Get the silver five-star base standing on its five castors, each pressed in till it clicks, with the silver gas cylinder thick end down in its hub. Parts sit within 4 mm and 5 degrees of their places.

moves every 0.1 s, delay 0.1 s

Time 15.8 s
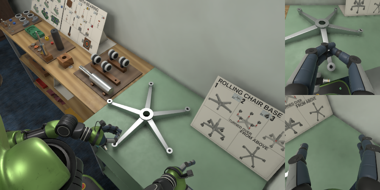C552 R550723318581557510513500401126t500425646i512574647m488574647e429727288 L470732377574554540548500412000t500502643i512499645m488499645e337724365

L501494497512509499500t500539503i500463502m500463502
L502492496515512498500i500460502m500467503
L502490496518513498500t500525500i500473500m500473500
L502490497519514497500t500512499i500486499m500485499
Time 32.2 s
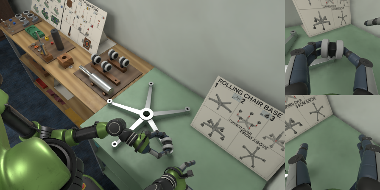C552 R550723318581557510513500401126t500425646i512574647m488574647e429727288 L523735362593535509509501400043t500529645i512469646m488470646e385728368

L499513500
L499513500
L499509500
hold
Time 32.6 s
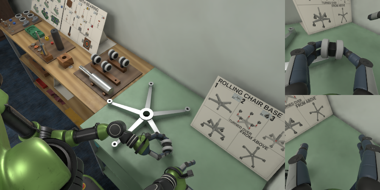C552 R550723318581557510513500401126t500425646i512574647m488574647e429727288 L524739362593535509509501400043t500529645i512469646m488470646e384728368

hold
Lt500475492i500524492
hold
L499500500
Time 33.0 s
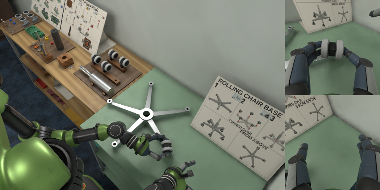C552 R550723318581557510513500401126t500425646i512574647m488574647e429727288 L524740362593535509509501400043t500529645i512470646m488470646e384728368

L499504500
L499509500
L499513500
L499516500
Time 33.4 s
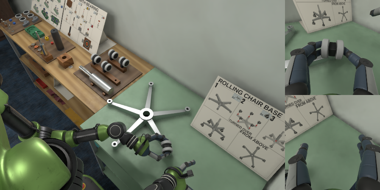C552 R550723318581557510513500401126t500425646i512574647m488574647e429727288 L523741362593535509509501400043t500530645i512470646m488470646e384728368

L499516500
L500514500t500472490i500521495m500522494
L500509500
L500503500
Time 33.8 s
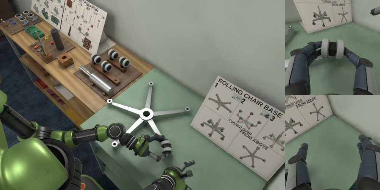C552 R549723318581557511513500401126t500425646i512574647m488574647e429727288 L523741362594533509509501400043t500530645i512470646m488470646e384728368

L500499500
L500495500
L500495500
R499499500
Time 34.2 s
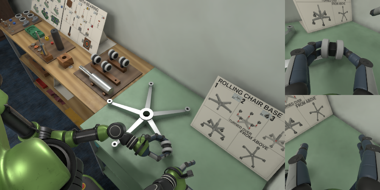C552 R550723318581557510513500401126t500425646i512574647m488574647e429728288 L523741362593536509509501400043t500530645i512470646m488470646e384728368

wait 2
Lt500479493i500517496m500517496
L499497500t500493498i500506499m500506499
L499498500t500501500i500499500m500499500
L499499500t500502500i500498500m500498500
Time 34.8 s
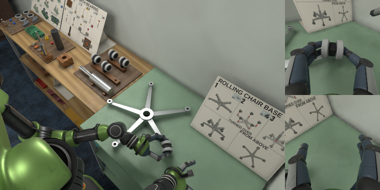C552 R550723318581557510513500401126t500425646i512574647m488574647e429727288 L524741362593536509509501400045t500531645i512469646m488469647e384728368

Lt500503500i500497500m500497500
L497501499t500504500i500496500m500496500
L492497499t500513500i500488500m500488500
L486491499t500516500i500485500m500485500
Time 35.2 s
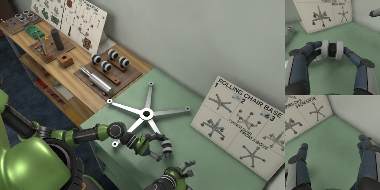C552 R550723318581557510513500401126t500425646i512574647m488574647e429727288 L523740362593535509509501400055t500536645i512464646m488464647e384728368

L476481501i500488500
L467475507500499500500t500507500
L462478521499496501500
L461485536499494502500
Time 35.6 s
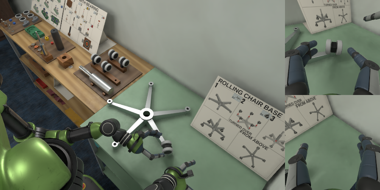C552 R550723318581557511513500401126t500425646i512574647m488574647e429727288 L513733364593536510511501401080t500549645i512453646m488452647e375729367

L462493547498492503500
L463495551498491503500
L464497552499491503500
L464497553499491503500
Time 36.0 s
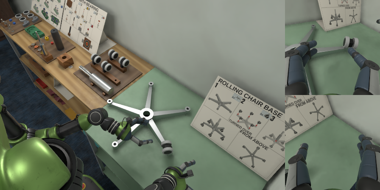C552 R550723318581557511513500401126t500425646i512574647m488574647e429727288 L500731382590540518520499402080t500549645i512452646m488452647e366729366

L464497553499491503500
L464497553499490503500
L464497552499490503500
L464497552499490503500
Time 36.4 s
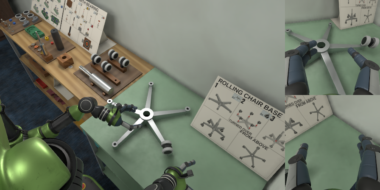C552 R550723318581557511513500401126t500425646i512574647m488574647e429727288 L488730401586543527531498405080t500549645i512452646m488452647e361729363

L464497553498491503500
L464497553498491503500
L464497553499491503500
L464497553499490503500
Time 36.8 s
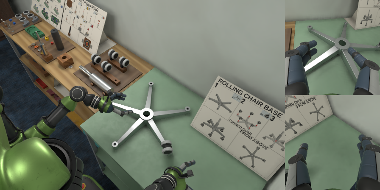C552 R550723318581557511513500401126t500425646i512574647m488574647e429727288 L475729421581547535541498409080t500549645i512452646m488452647e362729361

L465497553499490503500
L465496553499491503500
L465497554499491503500
L464497554498491504500
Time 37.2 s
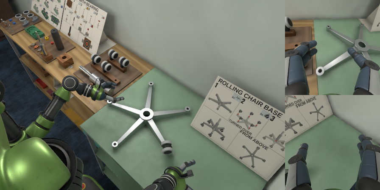C552 R550723318581557510513500401126t500425646i512574647m488574647e429727288 L463728440575550543550498414080t500549645i512452646m488452647e366729364

L464497553498490504500
L464496553499490504500
L464497553499490503500
L464496553499491503500
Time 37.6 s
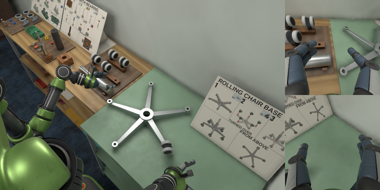C552 R550723318581557510513500401126t500425646i512574647m488574647e429727288 L451727459568554550560498420080t500549645i512452646m488452647e370729372

L464497553498491503500
L465497552499491503500
L469500549499491503500
L474504545499492503500
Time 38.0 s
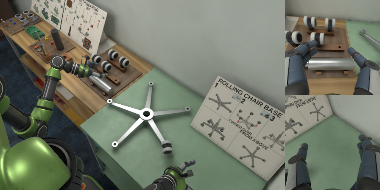C552 R550723318581557510513500401126t500425646i512574647m488574647e429727288 L438727479561557555568499427080t500549645i512452646m488452647e372728383

L486510532
L496513519
L502511507
hold
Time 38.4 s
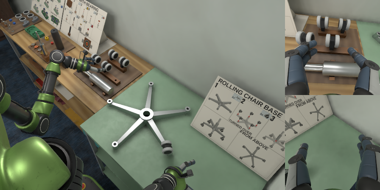C552 R550723318581557510513500401126t500425646i512574647m488574647e429727288 L435731488557559557571499429080t500549645i512452646m488452647e373726389

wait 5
L500499499
hold
hold
L504504503t500494500i500505500m500505500
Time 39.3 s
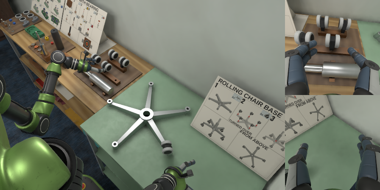C552 R550723318581557510513500401126t500425646i512574647m488574647e429727288 L436731488557559557571500430080t500549645i512452646m488452647e373726388

L508510508
L514517514500500501500t500494500i500505500m500505500
L517520518t500494500i500505500m500505500
L517519517t500494500i500505500m500505500
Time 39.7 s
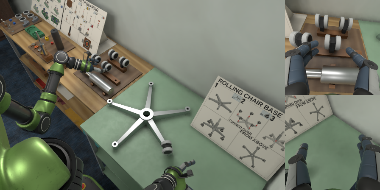C552 R550723318581557510513500401126t500425646i512574647m488574647e429727288 L440737492557559557571500430069t500543645i512457646m488457647e375726392

L514514514i500505500m500505500
L508508507t500495500i500505500m500505500
Lt500495500i500505500m500505500
Lt500495500i500505500m500505500
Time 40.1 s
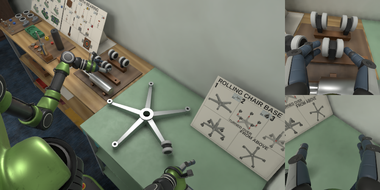C552 R550723318581557510513500401126t500425646i512574647m488574647e429727288 L444741496557559557571500430057t500537645i512463646m488463647e376724395

L500499499t500495500i500505500m500505500
L500499499500501500500t500495500i500505500m500505500
Lt500496500i500505500m500505500
Lt500496500i500505500m500505500
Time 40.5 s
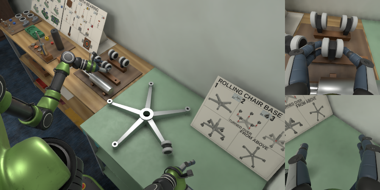C552 R550723318581557510513500401126t500425646i512574647m488574647e429727288 L444741496557559557571500429047t500532645i512468647m488468647e376724395

L499498499t500496499i500503499m500503499
L499491499t500485496i500511498m500511498
L500481499t500475491i500518495m500519495
L501467497t500472490i500521494m500522494
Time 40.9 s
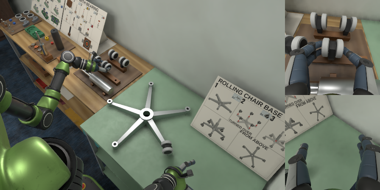C552 R550723318581557510513500401126t500425646i512574647m488574647e429727288 L444738496557559557570500429044t500530644i512469646m488469647e376724396

L502459490i500523493m500523493
L506465472501502499500
L511478452501503499500
L514489438500504499500i500523494
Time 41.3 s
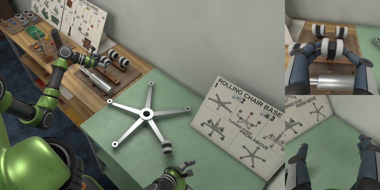C552 R550723318581557510513500401126t500425646i512574647m488574647e429727288 L446727488558559556569500428043t500529644i512469646m488469646e376725392

L515492434500504499500
L515494434500505499500
L516496434501505499500
L516497434500505498500
